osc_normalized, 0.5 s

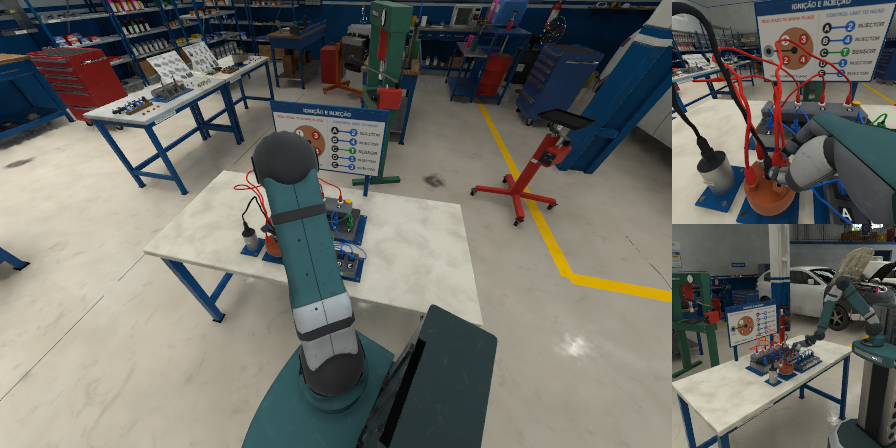R 493 -288 952, 67 13 -73, 18 -98 -1, 3, tips 15 35 124, 16 60 126, 7 45 63. Base. Head -57 46. Camera -16 105 1627, 38 -59 -71, -84 -54 0

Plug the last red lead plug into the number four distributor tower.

[0.000, 0.000, 0.000, 0.000, 0.000, 0.000, 0.99, 0.000, 0.000, 0.000, 0.000, 0.000, 0.000, 0.000, 0.000, 0.000, 0.000, 0.000, 0.000, 0.000, 0.000]
